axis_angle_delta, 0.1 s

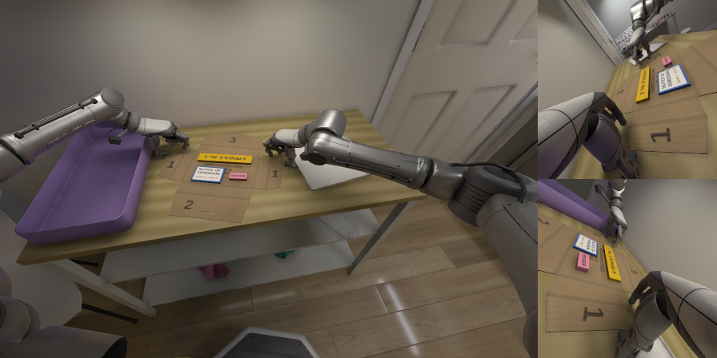R 679 45 9, 9 15 -99, 49 85 17, 31, tips 14 18 123, 16 83 124, 7 47 81, -11 43 72. L 679 407 10, 8 -15 -99, -50 85 -17, 31, tips 14 -18 123, 17 -83 124, 7 -47 80, -11 -44 71. Base. Head 7 48. Camera 134 11 527, 66 8 -75, 12 -99 0

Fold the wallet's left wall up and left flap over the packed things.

right position: -0.1 0.5 -0.2; rotation: -0.74 -0.48 -0.46 0.1; gripper: 3.1; thumb: 0.0 0.0 0.0; index: 0.0 0.0 0.0; middle: 0.0 -0.1 -0.1; ring: 0.0 0.0 0.0
left position: -0.1 -0.4 -0.2; rotation: 0.59 -0.64 -0.49 0.1; gripper: 3.2; thumb: 0.0 0.0 0.0; index: 0.0 0.0 0.0; middle: 0.1 0.0 0.0; ring: -0.1 0.0 0.0
base: 0.0 0.0 0.0
head: -0.1 0.0
